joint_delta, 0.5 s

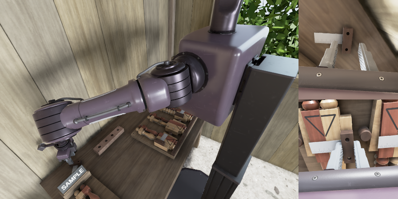R joints 59 73 -100 121 -58 -27 122, 290 -281 876, 0 0 -100, -17 99 0, 20. L joints 75 59 -111 63 -50 5 -25, 513 492 861, 12 2 -99, 82 -56 8, 38. Torso joints 849. Base. Camera -122 496 1546, 58 -56 -59, -72 -69 -6

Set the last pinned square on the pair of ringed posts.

R499501500499503501498511 B500500500
